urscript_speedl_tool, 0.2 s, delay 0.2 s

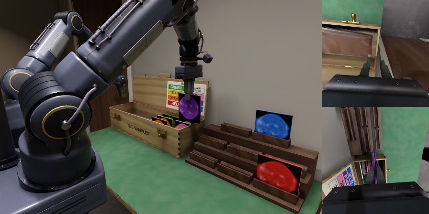R 105 159 747, 0 100 0, -73 0 -68, 7. L -246 225 1172, 15 98 15, -69 0 73, 28. Base. Camera 412, -1 25 97, 100 3 0

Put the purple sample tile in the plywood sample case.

speedl(in_tool([-0.121, -0.021, 0.014, 0.00, 0.00, 0.00]), a=5) # right
rq_move(243) # right
speedl(in_tool([0.000, 0.002, 0.001, 0.00, 0.00, 0.00]), a=5) # left
rq_move(190) # left
set_base([0.000, 0.000, 0.00])
